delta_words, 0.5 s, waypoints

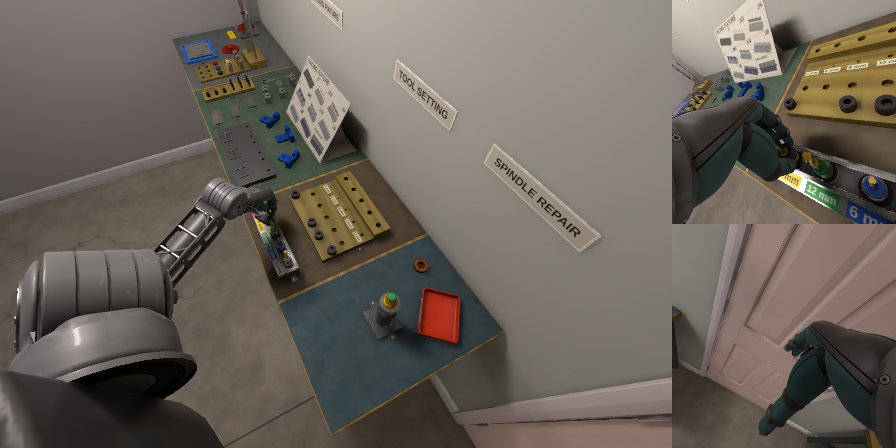R 345 298 -346, 0 100 0, 89 0 45, 96, tips 15 -12 123, 21 106 124, 4 106 125, -13 107 122. L -198 718 514, -1 100 0, -29 -1 -96, 17, tips 15 -31 124, 25 -62 125, 5 -63 125, -10 -41 57. Base. Head 63 56. Camera 783, 0 83 56, 100 0 0

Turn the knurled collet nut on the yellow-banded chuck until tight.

R right 0 L left 1 cw 55 close 16t502468485i497517494m500515493r499498499 B500500500
